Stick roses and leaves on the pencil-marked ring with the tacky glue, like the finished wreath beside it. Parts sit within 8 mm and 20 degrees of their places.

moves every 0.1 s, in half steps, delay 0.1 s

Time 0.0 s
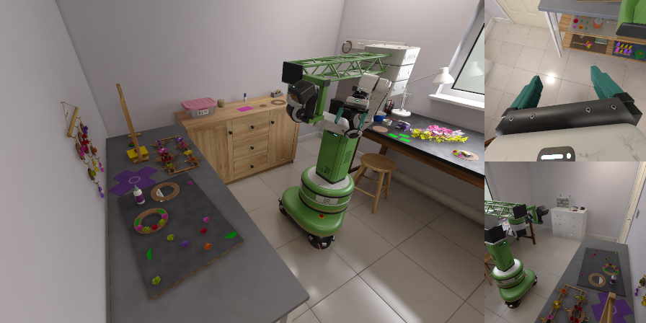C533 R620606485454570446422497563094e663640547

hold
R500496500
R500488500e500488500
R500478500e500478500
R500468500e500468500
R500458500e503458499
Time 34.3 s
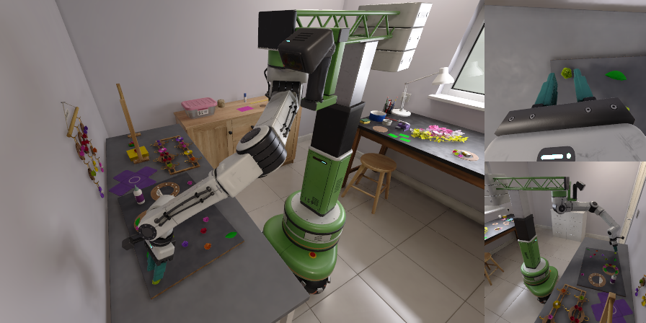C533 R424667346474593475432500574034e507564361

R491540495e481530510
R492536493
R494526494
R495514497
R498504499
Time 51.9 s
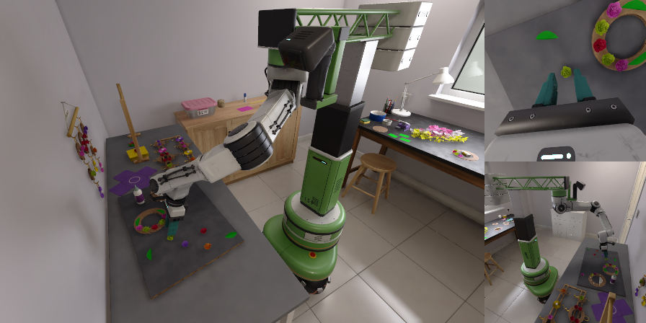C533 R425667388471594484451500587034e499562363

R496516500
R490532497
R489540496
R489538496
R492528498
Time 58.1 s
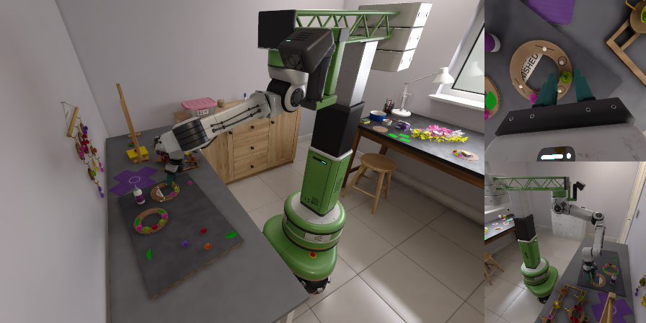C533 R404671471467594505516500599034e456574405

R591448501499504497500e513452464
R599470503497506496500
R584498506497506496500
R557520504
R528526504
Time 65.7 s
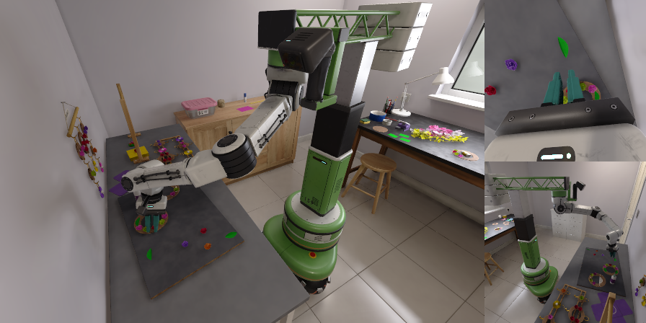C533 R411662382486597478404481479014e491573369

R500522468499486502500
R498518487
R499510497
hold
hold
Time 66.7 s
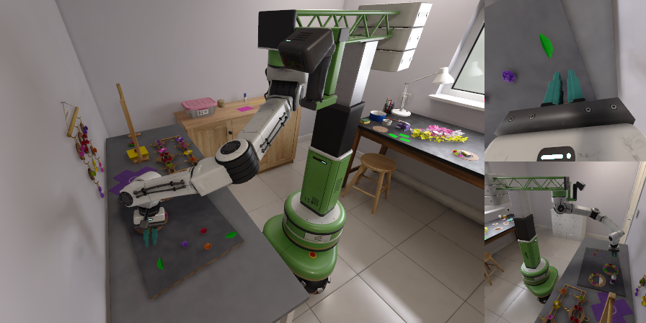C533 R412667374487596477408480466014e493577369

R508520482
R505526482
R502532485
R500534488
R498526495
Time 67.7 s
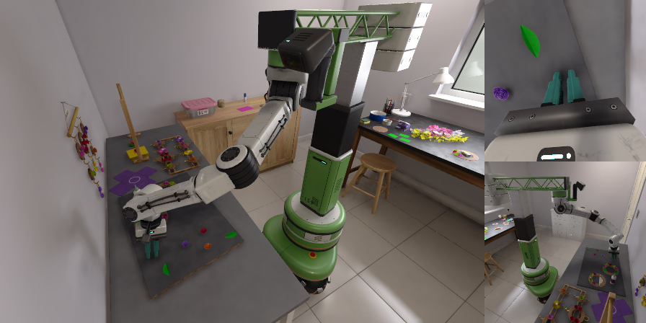C533 R412676368488596476409480465014e493582371

hold
hold
hold
hold
R500500500500500500497
hold
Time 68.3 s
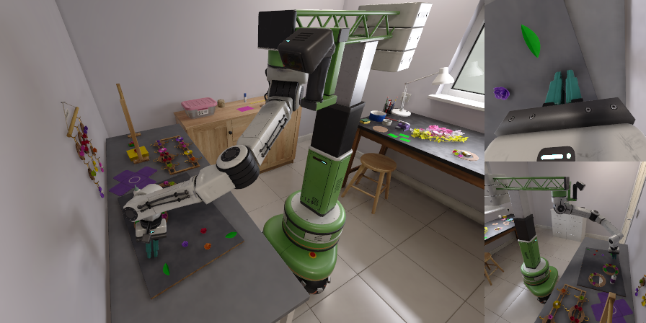C533 R413676368488596476409480465010e493582370

R500500500500500500497
hold
hold
hold
hold
R499484502
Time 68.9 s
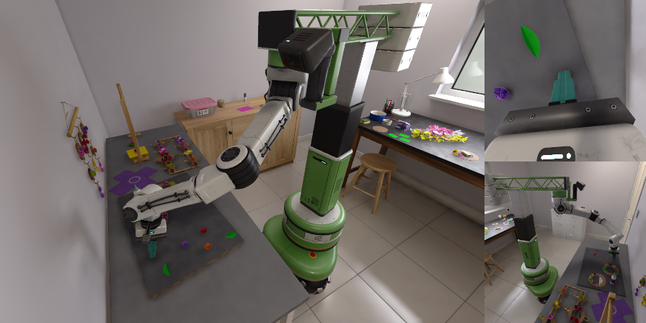C533 R413676368488596476409480465000e493582371

R498468508
R491458536501506503500
R482460573503516504500
R474468604504526505500e477482508
R468476619506532506500e469488515
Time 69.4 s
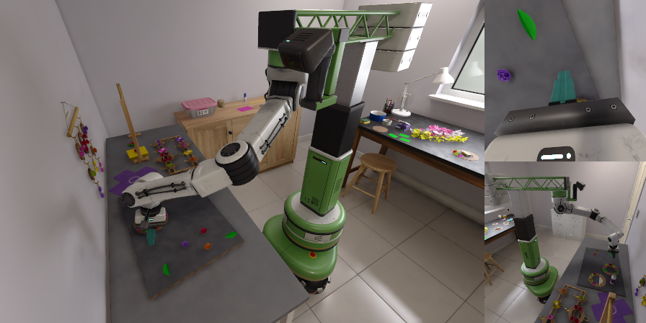C533 R410668379484596479407478472000e492579370

R467484626506536506500e466496520
R466488630505538507500e463502525
R466490630504540509500e458504529
R467492628503540511500e456504533
R466494627503538511500e453508540
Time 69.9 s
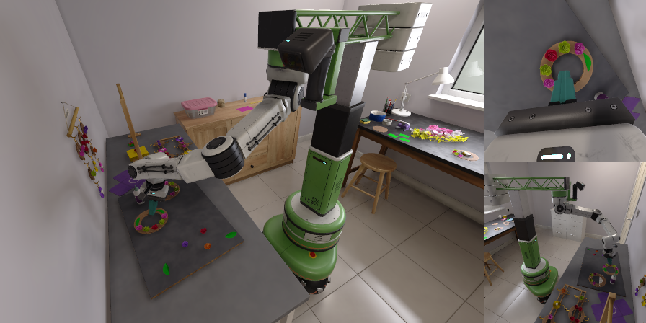C533 R401665412472595490404472503000e483577375

R466496627502538513500e452510544
R467498628501538514500e453510547
R468500627499536513500e453512552
R469504620499534513500e453512556
R472508608499532513500
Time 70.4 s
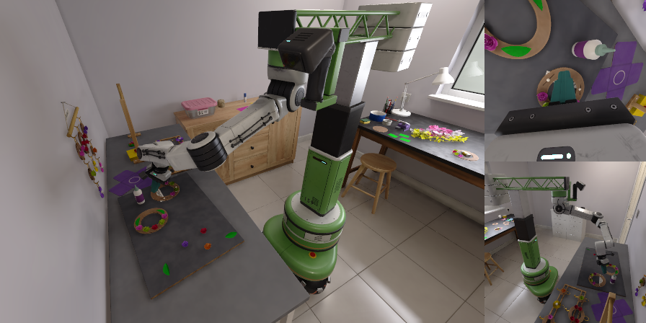C533 R392664446460592502414462535000e470580387

R477512586499524511500
R484518562498516508500
R492520535500508504500
R498520512
R500512500
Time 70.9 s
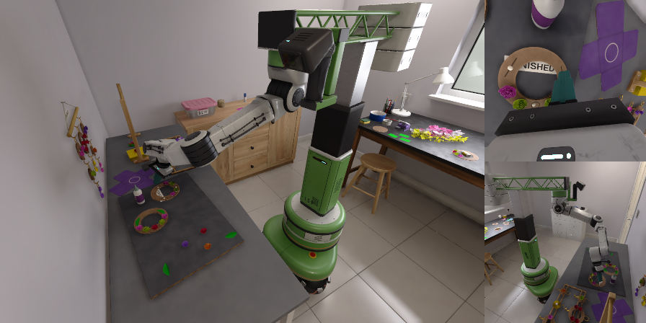C533 R388669463455589509424456548000e463584399

hold
hold
hold
R502486497500498500500
R506474485501496498514
R519470453501486494500
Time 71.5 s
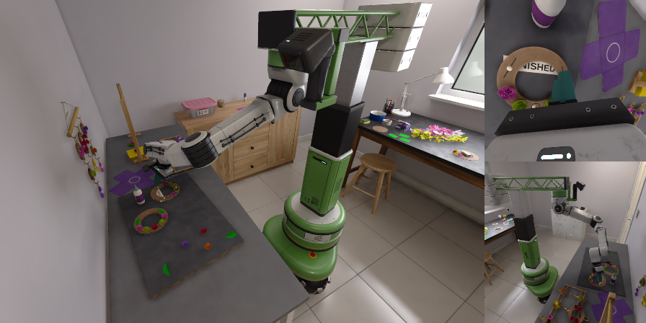C533 R388669463455589509424456548000e463585399

R533474420503478490500e533474445
R542478395502470488500
R546484386502466488500
R549488383502466488500
R550492381501464487500e557482443
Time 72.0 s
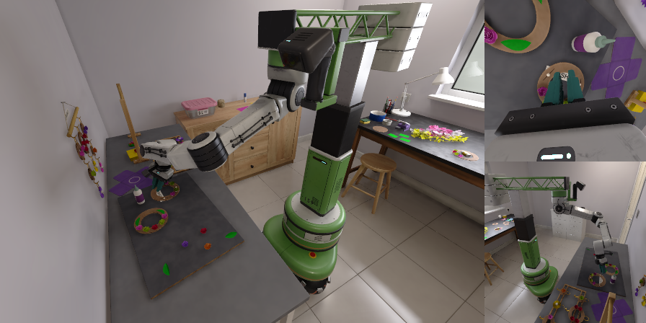C533 R396662442461592501412462530014e472579385

R550492381501464487500e556480449
R548494380500464488500e560480451
R551496380500464488500e561488456
R550498381499464490500e561488461
R548498380498464492500e558488466
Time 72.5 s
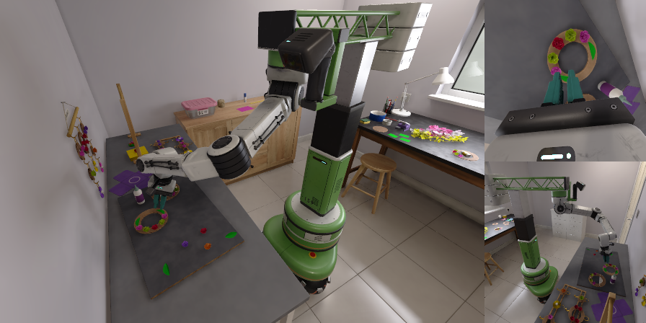C533 R410661410472596491404472499014e489575371

R548500380496464491500e553486470
R548502380495462493500e550492475
R547502382495462493500e548494479
R545506387494464494500e541498484
R540510399494468494500e532498488
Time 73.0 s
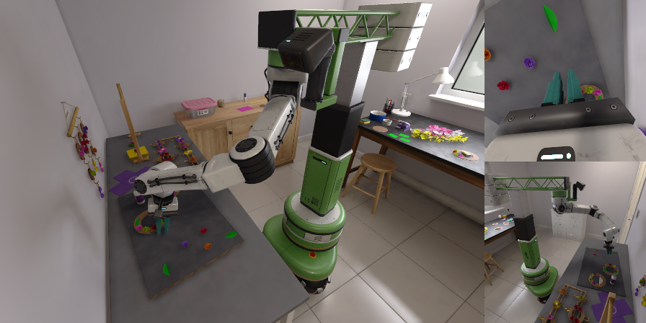C533 R422661379484597481408478467014e503572363

R531516419495476497500e520502493
R520520440497484498500
R510522466498492499500
R502518488
R499510497
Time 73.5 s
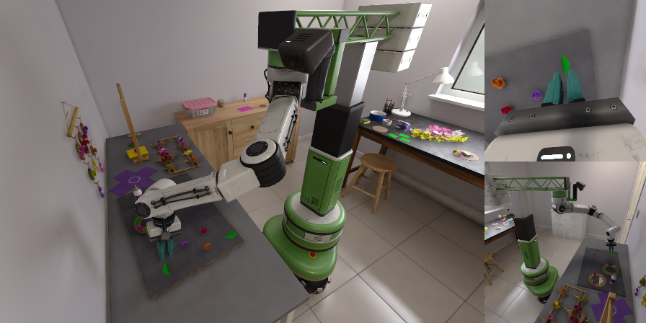C533 R430666359491596475416479450014e509574361

hold
hold
hold
hold
R504516493
R509532484
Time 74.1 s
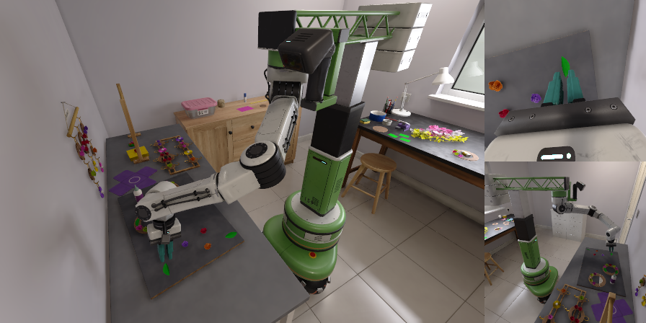C533 R429667359491596475416479451014e509575362

R507540483
R502536485
R498526492
R497514496
hold
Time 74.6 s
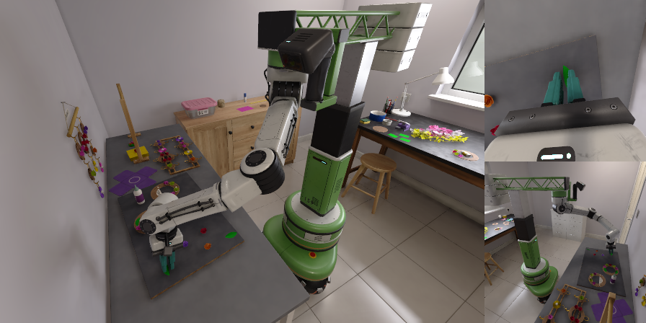C533 R430676355491596475416479451014e509581363

hold
R500498500500500500496
hold
hold
hold
R500500500500500500497
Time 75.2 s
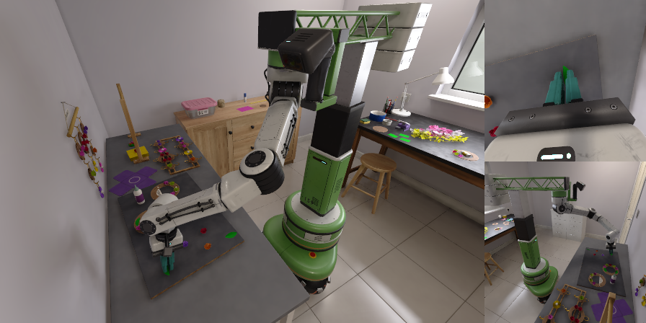C533 R430676355491596475416479451010e508581363

hold
R502500501500500500497
hold
hold
R500500500
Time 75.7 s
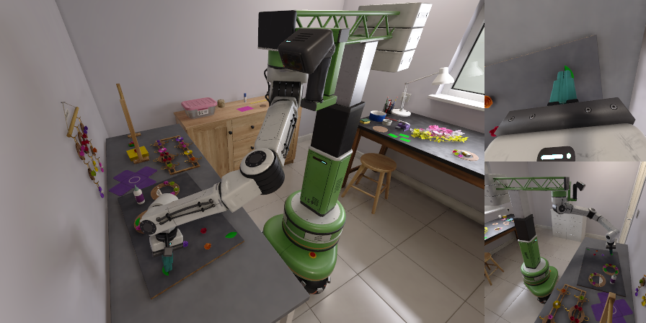C533 R430676355491596475416479451000e509581363

hold
hold
R500486500
R497472505
R487462532500506500500e493474496
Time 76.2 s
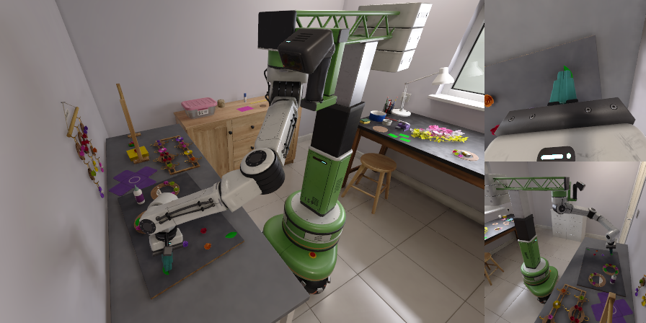C533 R430674355491596475416479451000e509581363

R476462564502512501500e481476501
R465468591503522502500e472480505
R459478606505530503500e467488509
R455486613506534506500e463496514
R454488614505534507500
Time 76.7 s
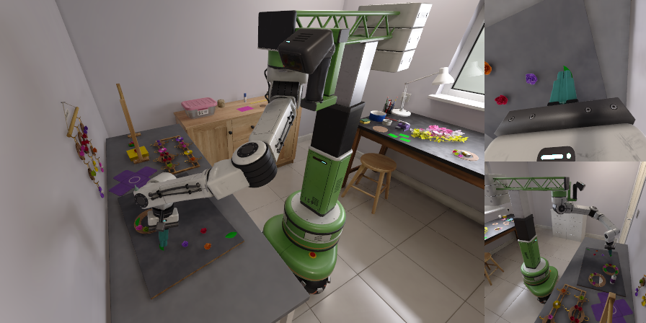C533 R422667376485597480408479466000e503576364

R455490613505534507500
R454492614503536506500
R454492614503534506500e447504530
R456494615502534508500e445504533
R455496613501534510500e446506536
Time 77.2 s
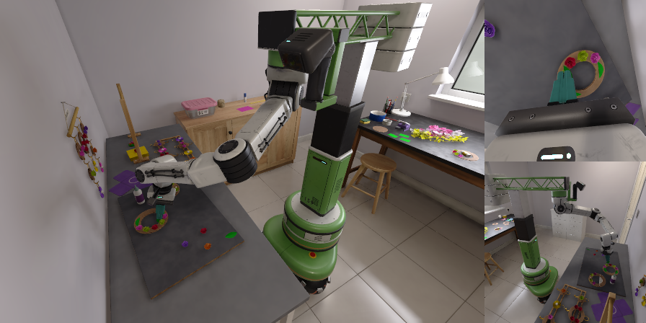C533 R410664406474596490404473495000e491577370

R455498613501534510500e445510540
R454496614500534512500e446508543
R454498614500534512500e446510548
R456500615499534511500e446510552
R455502613498534512500e445510558
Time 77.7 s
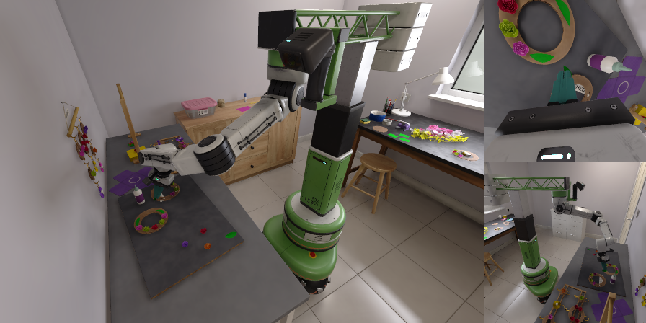C533 R398664436463593500410465525000e476579381

R459504606497532514500e453512556
R463508594498528512500e458512554
R471514576499522511500
R478518556499514506500
R490518531500508504500
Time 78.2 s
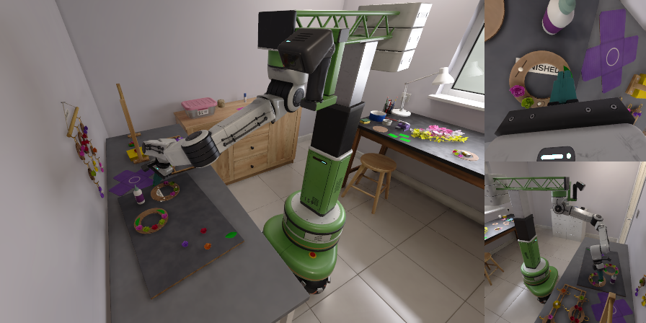C533 R389667461455589508423457547000e464582396

R496516511
R500510500500500500500
R500504500
hold
hold
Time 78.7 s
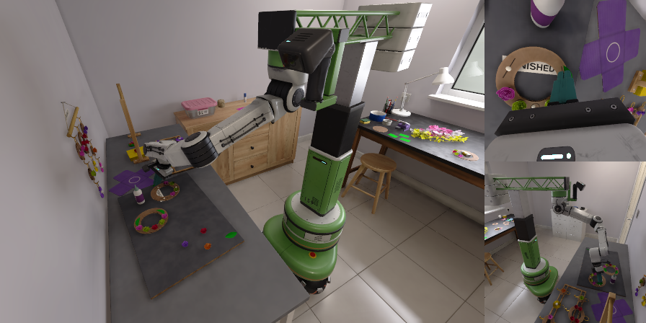C533 R388670463455589509424456549000e462585399

hold
R501512498
R501524498
R501526498
R500520500
R500512500
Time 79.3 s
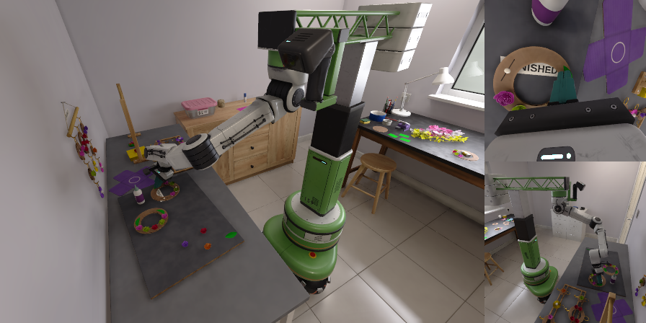C533 R388674463455589509424456549000e463587400

R502506501500500500510
R500504500500500500508
hold
hold
hold
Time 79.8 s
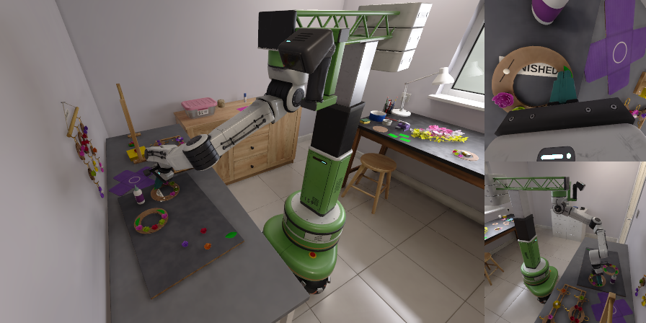C533 R388675463454589509424456549000e463588401

hold
hold
hold
hold
hold
R508488498
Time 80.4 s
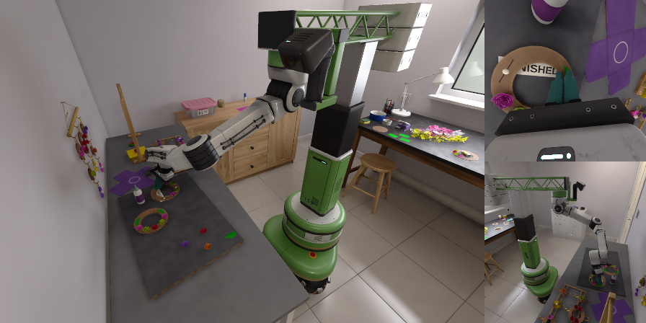C533 R388675463455589509424456549006e463589401

R516476495500498500500
R535464483503492499500e515476465
R556460469506482497508
R575466452513464493500
R584476444518450489500
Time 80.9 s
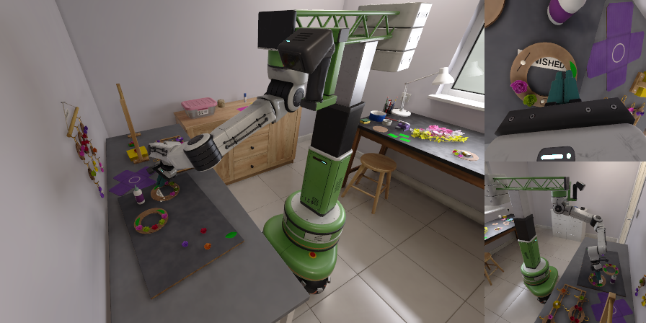C533 R395669459455589508421456543006e467585393

R588484437520440488500
R589486435520434488500e580520439
R590488433522430489500e583520446
R590490433519430490500e592528450
R590492433518432492500e598532456
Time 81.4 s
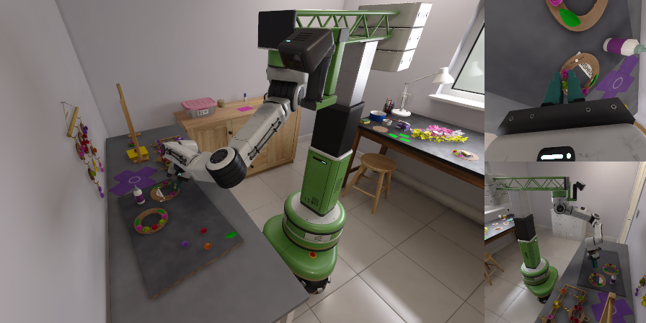C533 R418664443460592501409461488014e487589377

R590492433517430494500e601530463
R590492433517430494500
R590492433516430495500
R590494433514430496500
R590496433514430496500
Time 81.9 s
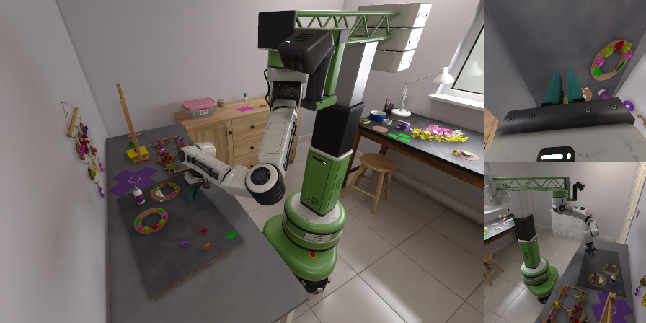C533 R441662426467594493434472430014e515597367

R589498431513430498500
R589498431512430500500
R589498431509428500500e620510514
R588502432508430502500
R582504436508432502500
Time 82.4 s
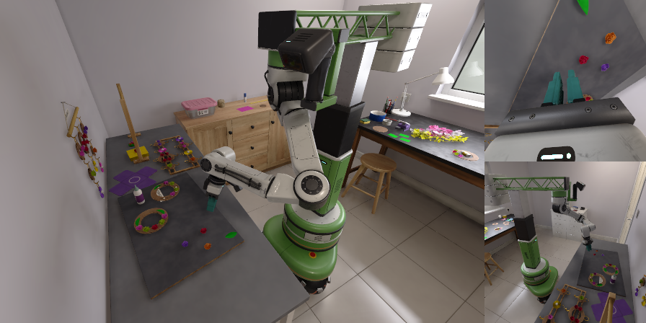C533 R465661407475596485490482402014e547602368

R572506441507438504500
R554514452505452503500
R537520466502470501500
R516522479500486500500
R503518490
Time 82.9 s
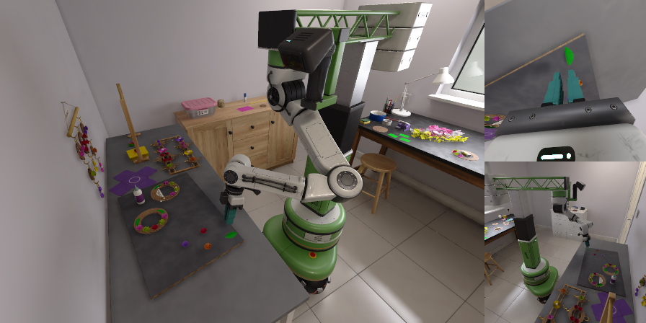C533 R482664394481596479538488408014e571604376

hold
R500502500500500500500
hold
hold
hold
R501516498500498500500
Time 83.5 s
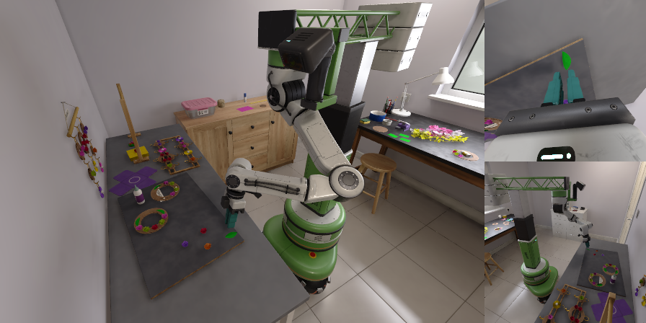C533 R482666392481596479540488409014e572605377

R503534495
R502542492500498500500
R498538492
R496528495
R497514496
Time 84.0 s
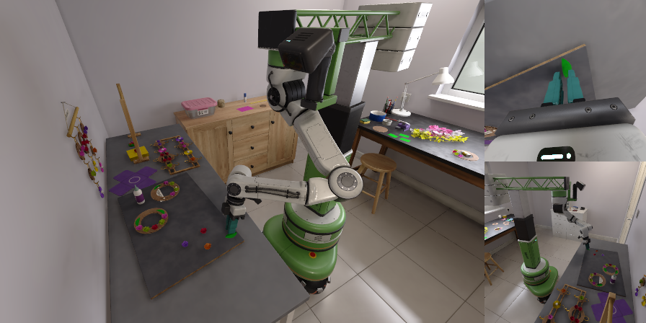C533 R482674391481596479541488410014e572607379

R500504500
hold
hold
R500500500500500500496
hold
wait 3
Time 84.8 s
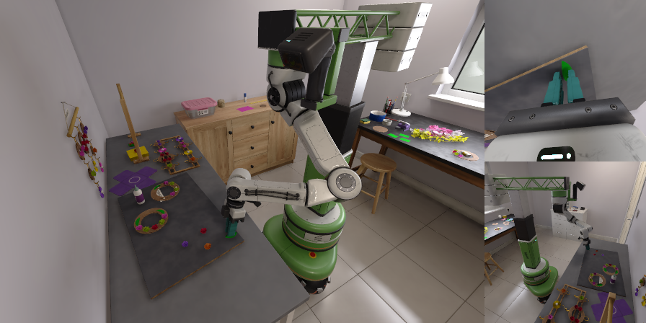C533 R482676390481596479541488410014e572608380

R500500500500500500497
hold
R500500500500500500497
hold
hold
